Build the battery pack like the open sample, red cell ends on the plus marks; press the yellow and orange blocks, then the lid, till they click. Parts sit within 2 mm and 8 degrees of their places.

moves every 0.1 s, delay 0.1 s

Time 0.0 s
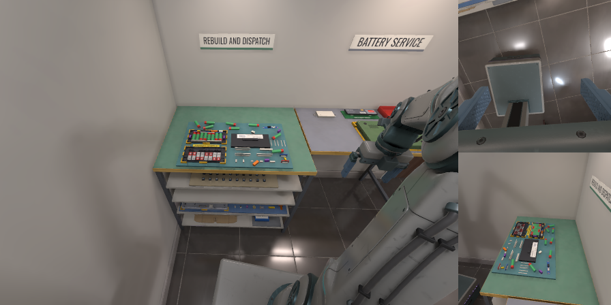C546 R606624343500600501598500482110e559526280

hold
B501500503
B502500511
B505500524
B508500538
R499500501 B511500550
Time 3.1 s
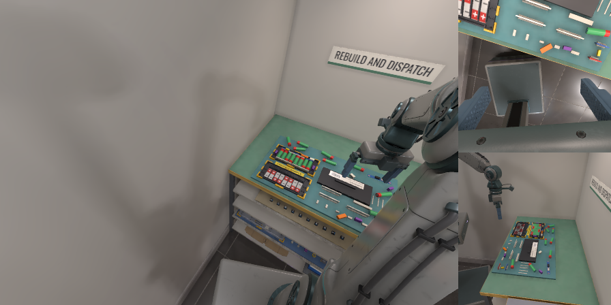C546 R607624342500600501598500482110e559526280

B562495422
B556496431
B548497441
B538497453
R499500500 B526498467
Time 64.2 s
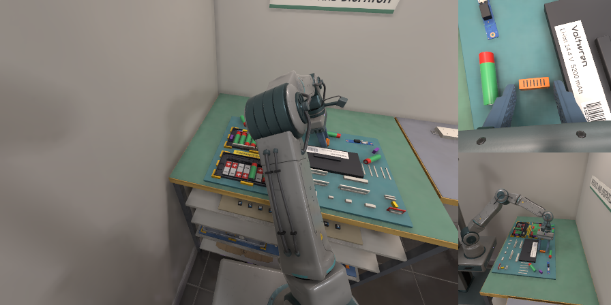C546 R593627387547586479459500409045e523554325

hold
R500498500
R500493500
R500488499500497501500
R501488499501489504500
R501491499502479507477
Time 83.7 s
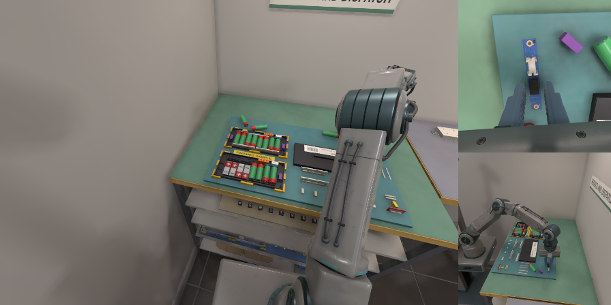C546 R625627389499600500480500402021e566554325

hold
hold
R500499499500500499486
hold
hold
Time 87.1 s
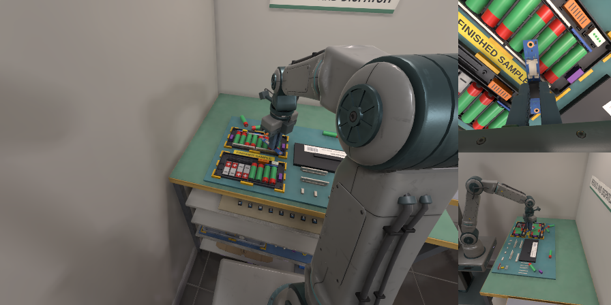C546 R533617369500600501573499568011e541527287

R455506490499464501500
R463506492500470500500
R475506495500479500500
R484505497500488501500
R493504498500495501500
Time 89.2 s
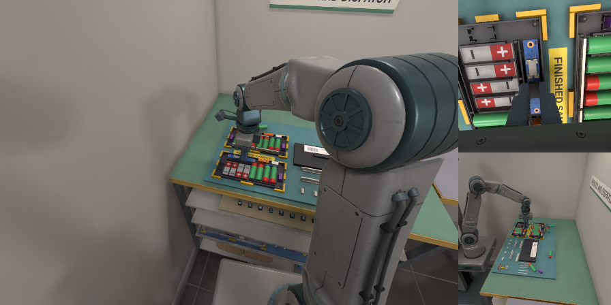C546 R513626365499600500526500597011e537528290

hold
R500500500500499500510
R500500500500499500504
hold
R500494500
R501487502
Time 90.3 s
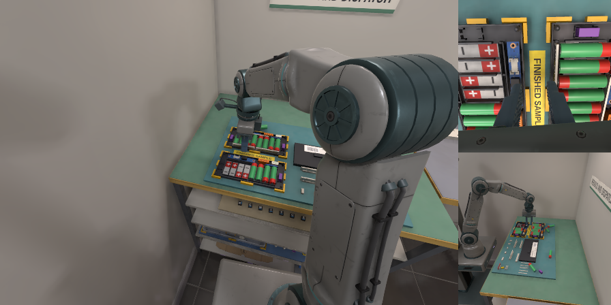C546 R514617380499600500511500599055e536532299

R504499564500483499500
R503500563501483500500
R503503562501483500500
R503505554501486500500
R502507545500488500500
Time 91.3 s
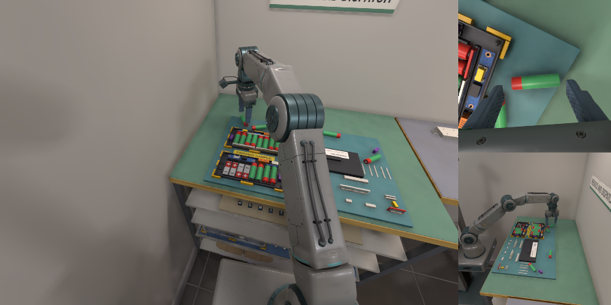C546 R516620420500600500474500597075e534561334

hold
hold
hold
R500505500
R500509500
R501511500
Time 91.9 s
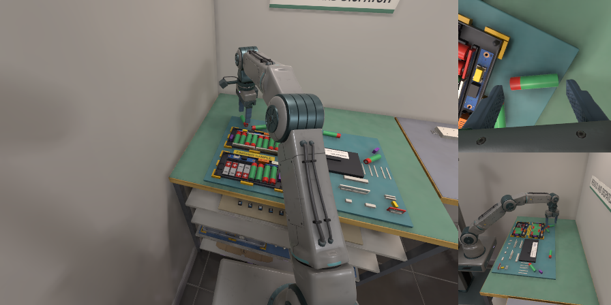C546 R516622420500600500475500597075e534561334

R501509500
R500507500
R500505500
hold
hold
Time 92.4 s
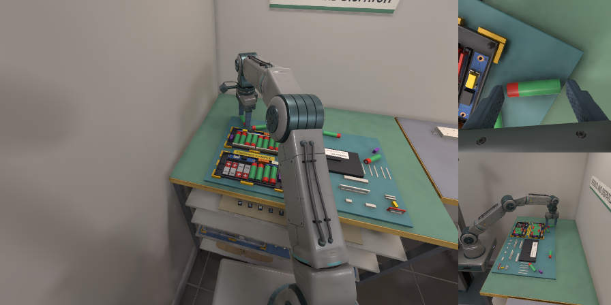C546 R516625420500600500475500597075e535561334

hold
R500500500500500500480
hold
hold
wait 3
R500496500
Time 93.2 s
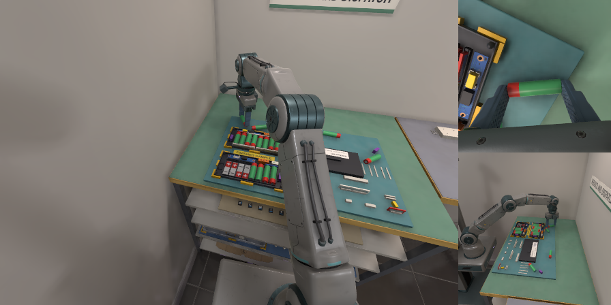C546 R516625420500600500475500597064e535561334

R500492500
R500488500
R499485498
R498482487499502500500
R497481474499505500500
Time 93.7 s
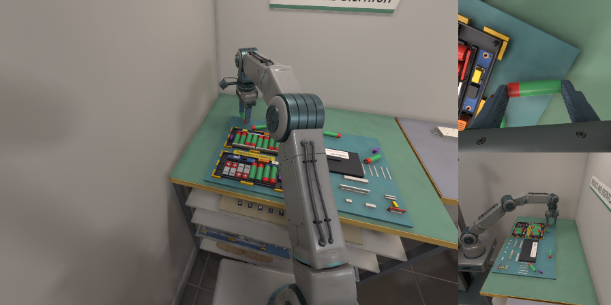C546 R516619418500600500475500597064e534559332

R496484458499509500500
R495488445498512500500
R494492437497514500500
R494495436497515500500
R494498437497514500500
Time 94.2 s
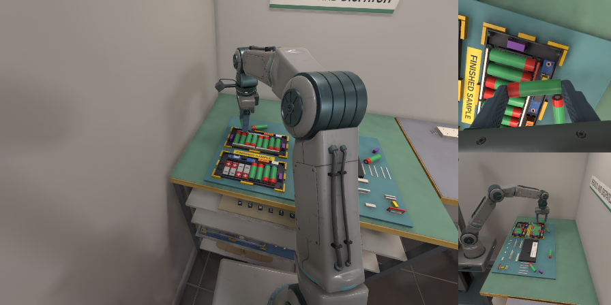C546 R513614389500600497498503600064e536539310

R494500436497514500500
R494502436497514500500
R494504438497514501500
R494506446497512501500
R495507456498510500500
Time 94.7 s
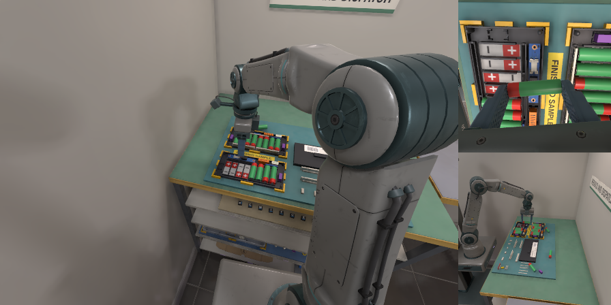C546 R510616359498600493521508597064e538527287

R497508470498507500500
R498507482
R499505493
R499502498500500500500
hold
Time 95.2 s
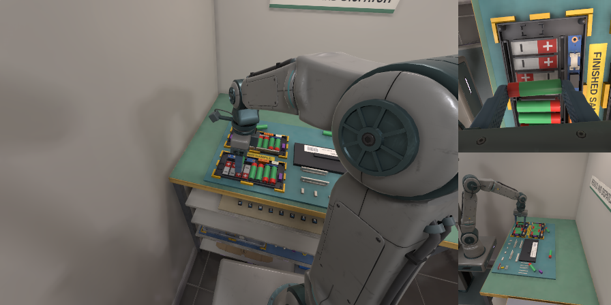C546 R509619352497600492526509596064e538525281

hold
R500500500
R501502500500501500500
R501505500
R501506500
R500505500
R500504500
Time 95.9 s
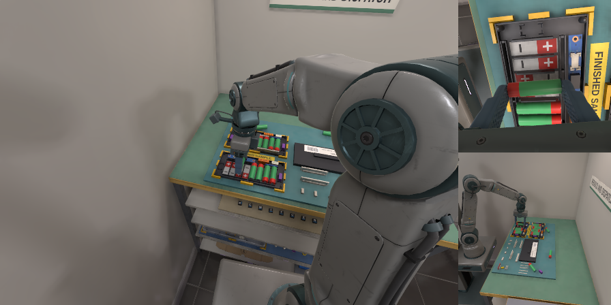C546 R510621352497600492527509596064e538526282

R500504500
R500505500
R500504501
hold
R500501502502500500500
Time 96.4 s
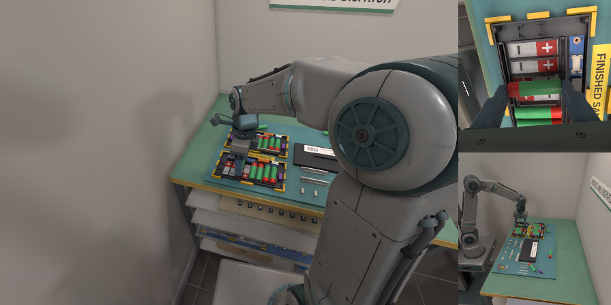C546 R510623352497600492527509596064e538526283

R500503500506500499500
R500504500508500498500
R500504499
R500504500502500499500
R501506500
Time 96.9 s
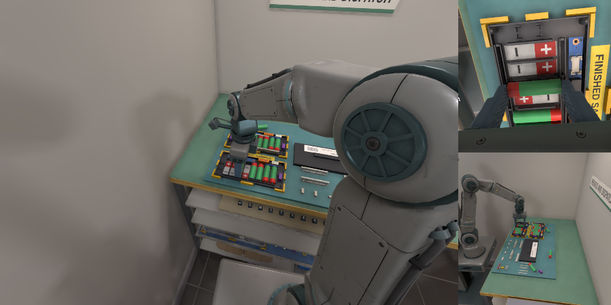C546 R509624352499600500527501596064e538525280

R501506500
R500506500
hold
hold
R501502500
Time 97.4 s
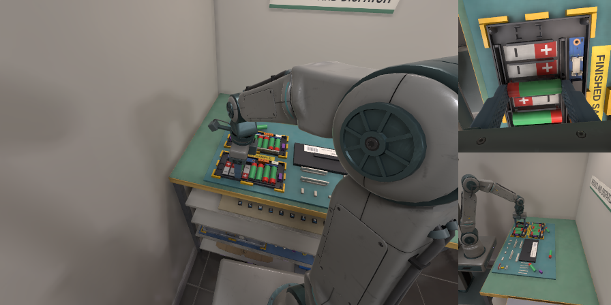C546 R509625353499600500527500596064e538525280

R501500500500500500510
R501500500500500500504
R501499500
R500494500
R501487502500501500500
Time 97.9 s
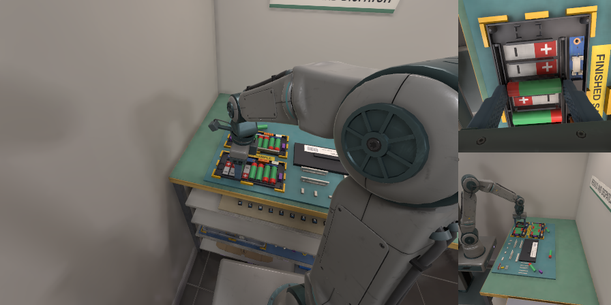C546 R510624352500600500527500596068e538525279

R505483513500508500500
R511484528500516500507
R518488545500526500500
R523492557500533500500
R525496563500537500500e493517548
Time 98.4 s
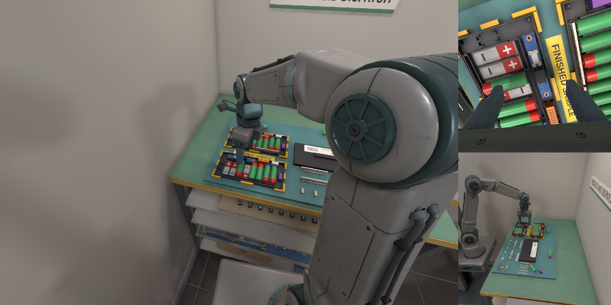C546 R516617369499600500556500583075e538528289

R525499565500537500500
R525501564500537499500
R525503562500536499500
R522505555501532499500
R518506546501527500500
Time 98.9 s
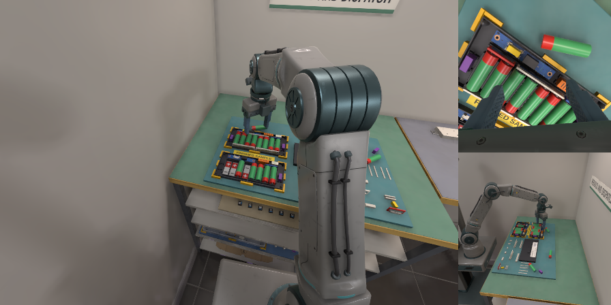C546 R528618400500600499594500534075e535541314

R513507531501518500500
R507507518501511500500
R502504507
hold
hold
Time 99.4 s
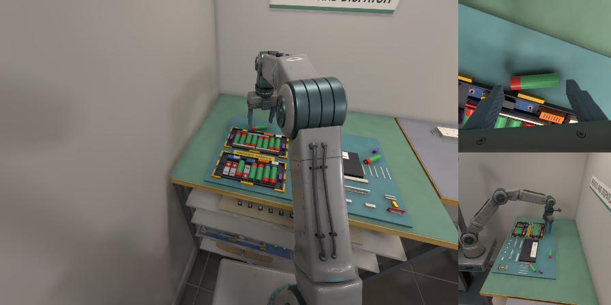C546 R532621409500600500599500515075e535548322

hold
R500500500
R500501500
R500505500
R500509500500501500500
R500511500
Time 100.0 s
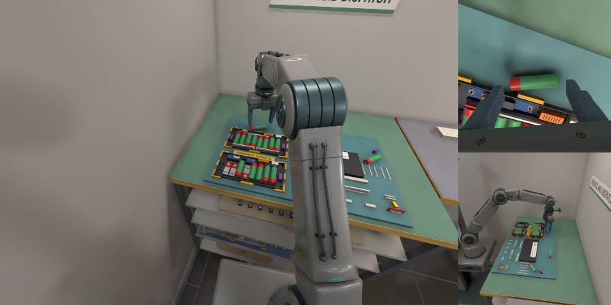C546 R532622409500600500599500516075e535548322

R500510499
R500507499
R500504500
hold
hold
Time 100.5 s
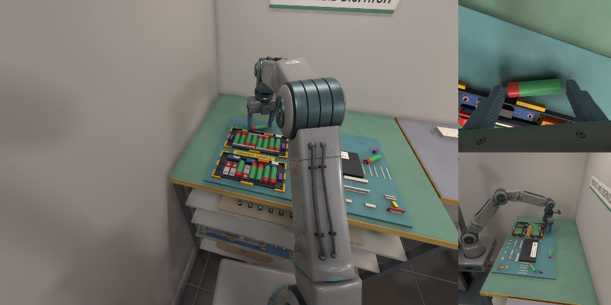C546 R532626409500600500599500515075e535549323

R500500500500500500480
hold
hold
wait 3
R500497500
R500493500
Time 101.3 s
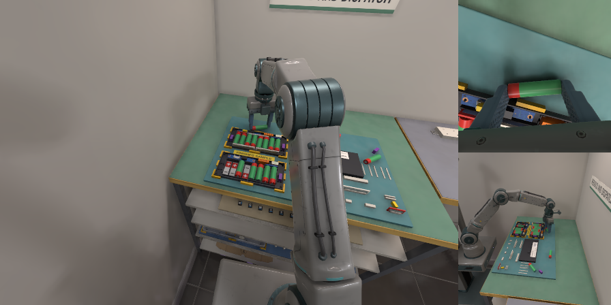C546 R532625409500600500599500515064e535549323

R500488500
R500484498500499500500
R496481487500493501500
R492480473500485501500
R487483455499475502500
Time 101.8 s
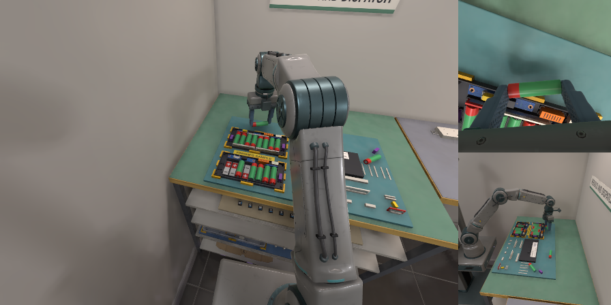C546 R530618404499600500597501524064e536544317

R483488442498467503500
R481493434498462503500
R480496433498461502500
R480500433497462502500
R481503435497463502500
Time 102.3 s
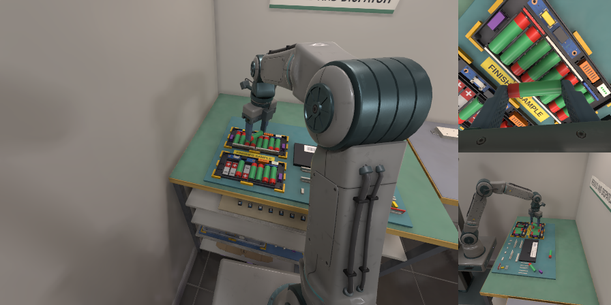C546 R521614372497600497564505577064e539529292

R483506442497467502500
R486508453497472501500
R491509469498481501500
R495508482499490501500
R498505492499496500500
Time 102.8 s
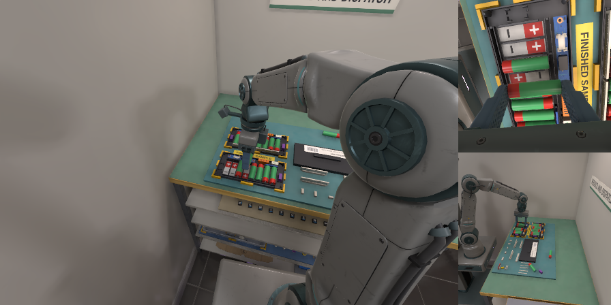C546 R515618352497600492528508596064e540525279

hold
hold
hold
hold
R500502500
R500504500
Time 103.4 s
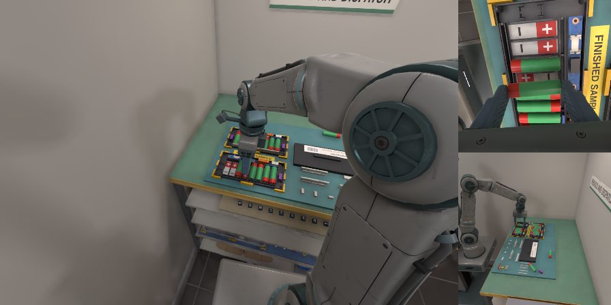C546 R515619351498600491526509596064e539525279

R500505500
R500505501
R500505500
R500505500
R500504500
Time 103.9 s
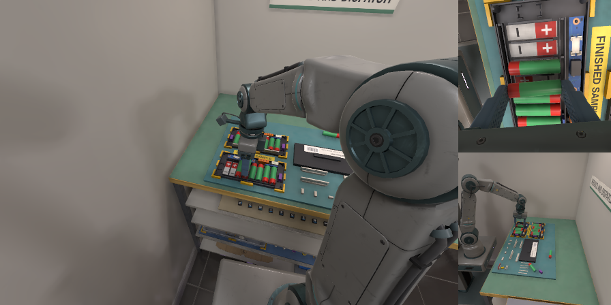C546 R515621351498600491526509596064e539525280

R500504500
R500503501
R501502501501500500500
R500502501505500499500
R500503500508500498500
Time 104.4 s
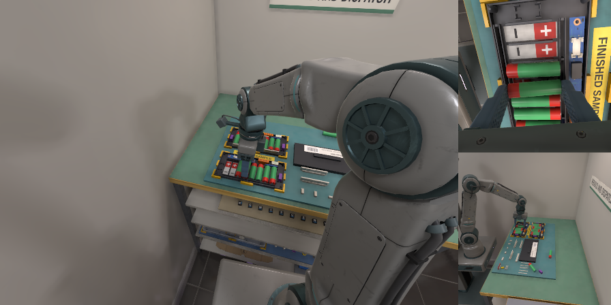C546 R515623351498600494526507596064e539525280

R500503500507500499500
R500504500
R500505500
R500506500
R500505500
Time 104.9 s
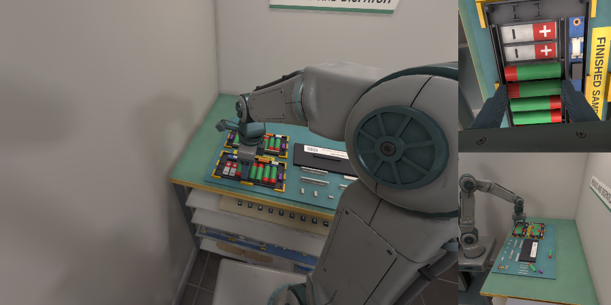C546 R514625351499600500526500596064e539525278

hold
hold
R500502500
R500500500499500499510
R500500500499500499504
R500499500
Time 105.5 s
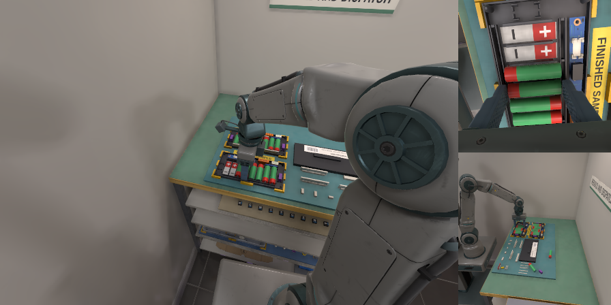C546 R514625351500600500526500596068e539525278

R500493499
R503487499
R514484497500500498500
R528485494499500495460
R544487490498500492460
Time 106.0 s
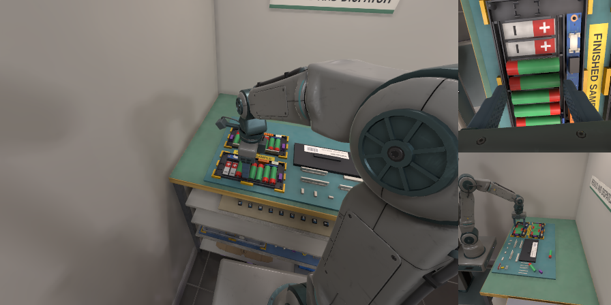C546 R518620350502600500526500596054e540524273

R556491488497500490474
R563494486496500489500
R565496486496500489500
R565497486497500488500
R565499485497500488500
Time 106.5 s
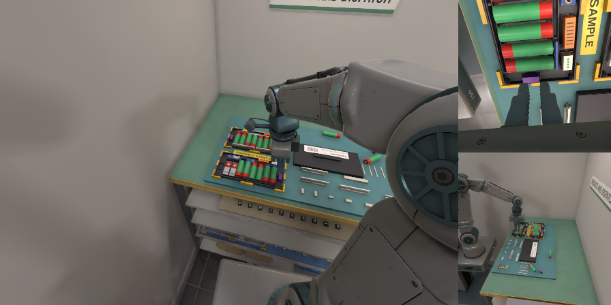C546 R547616344518598494526501596012e543523267

R564500485497500488500
R565501486497500488500
R564502486497500488500
R562503487497500488500
R555505488497499489500
